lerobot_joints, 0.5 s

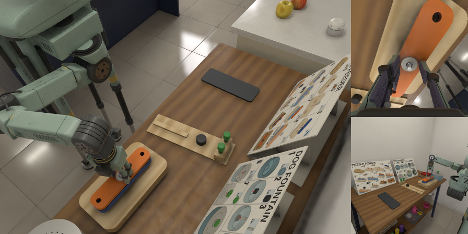R joints 89 104 -73 103 -68 103 -97, 598 -257 948, -3 7 -100, -91 -42 0, 40. Torso joints 588. Base. Camera 993 -408 1689, -41 45 -80, 80 59 -8
{"j1.pos": 89.4, "j2.pos": 104.3, "j3.pos": -73.5, "j4.pos": 102.8, "j5.pos": -67.5, "j6.pos": 103.0, "j7.pos": -96.5, "grip.pos": 33, "t1.pos": 587.9, "forward.pos": 0.0, "left.pos": 0.0, "turn_left.pos": 0.0}

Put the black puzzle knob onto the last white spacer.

{"j1.pos": 88.7, "j2.pos": 106.5, "j3.pos": -71.2, "j4.pos": 101.1, "j5.pos": -65.6, "j6.pos": 104.8, "j7.pos": -96.1, "grip.pos": 43, "t1.pos": 587.9, "forward.pos": 0.0, "left.pos": 0.0, "turn_left.pos": 0.0}
